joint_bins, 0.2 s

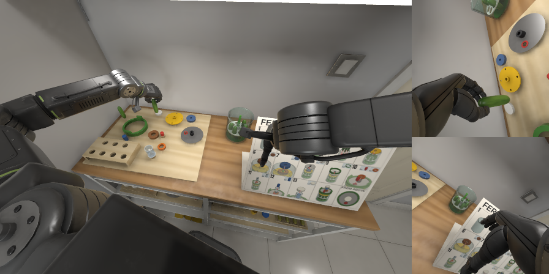R joints 134 22 -117 133 -101 68 -69, 402 -29 1106, 0 0 -100, 100 0 0, 81, tips 13 -10 103, 18 89 104, 3 90 105, -11 90 102, -24 88 86. L joints 102 87 -106 105 62 -44 -16, 528 487 1043, 29 53 -80, -84 54 6, 15, tips 13 -26 104, 20 -55 106, 5 -53 105, -8 -35 50, -18 -33 46. Torso joints 759. Base. Head 24 49. Camera 124 34 1426, 59 26 -76, 41 -91 0

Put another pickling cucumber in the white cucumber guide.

127 128 128 128 127 128 129 255 128 128 128 128 128 128 128 128 128 128 128 128 128 128 128 132 109 124 135 117 119 153 0 128 128 128 128 128 128 128 128 128 128 128 128 128 128 128 129 128 128 128 128 128
